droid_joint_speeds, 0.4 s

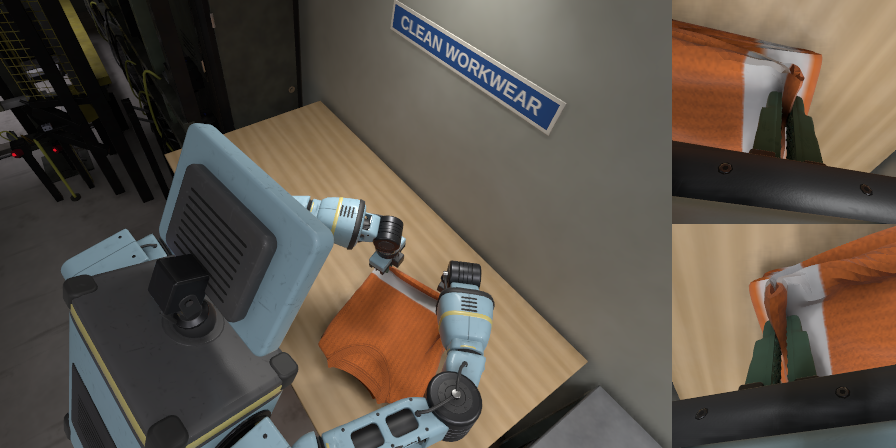R joints 115 27 -96 63 -93 73 -62, 679 -216 105, 20 4 -98, -97 -15 -21, 7. L joints 117 -3 -101 51 87 -77 -26, 638 -14 104, 20 3 -98, 97 15 20, 7. Torso joints 416. Base. Camera 71 -370 1104, 44 45 -78, 74 -67 3

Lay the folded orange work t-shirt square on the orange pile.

[-0.12, -0.19, 0.00, -0.36, -0.02, -0.13, -0.16, 0.94, -0.14, -0.14, -0.01, -0.39, -0.06, 0.11, -0.21, 0.96, 0.000, 0.000, 0.000, 0.000]
